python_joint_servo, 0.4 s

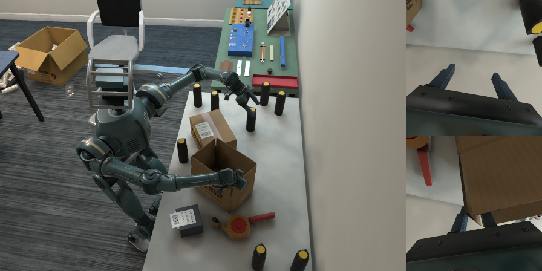R joints 92 0 -96 38 124 -60 -46, 634 89 209, 12 62 -78, -97 23 3, 30. L joints 74 79 -51 104 -109 79 -148, 517 456 316, 63 11 -77, -17 98 0, 85. Torso joints 352. Base. Camera 977 -752 1496, -37 57 -73, 86 51 -4
right.servo_j([1.611, -0.006, -1.669, 0.656, 2.170, -1.054, -0.805])
right.gripper.move(0.030)
left.servo_j([1.288, 1.373, -0.891, 1.813, -1.907, 1.385, -2.581])
left.gripper.move(0.085)
torso.move(0.352)
base.move(0.000, 0.000, 0.000)

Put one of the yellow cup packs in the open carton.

right.servo_j([1.699, 0.041, -1.692, 0.709, 2.224, -1.096, -0.774])
right.gripper.move(0.050)
